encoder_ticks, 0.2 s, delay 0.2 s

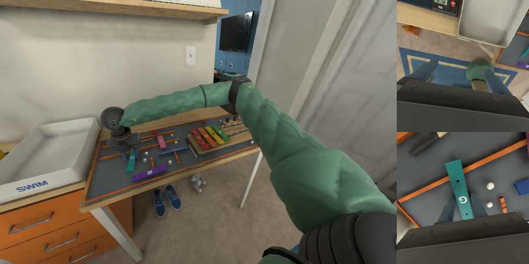R joints 97 23 -98 111 -90 83 -82, 667 69 787, 8 -2 -100, -18 -98 0, 38. L joints 154 72 -131 114 114 -103 38, 590 485 1071, 0 0 -100, 0 -100 0, 110. Torso joints 448. Base. Head -24 34. Camera 141 -31 1226, 76 -34 -56, -40 -92 1
3155,2314,934,3309,1020,2997,1111,38,3800,2869,561,3341,3342,881,2475,110,448,0,0,2048,1778,2432

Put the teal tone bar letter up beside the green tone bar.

3155,2314,934,3308,1020,2998,1110,0,3800,2869,561,3341,3342,881,2475,110,448,0,0,2048,1778,2432
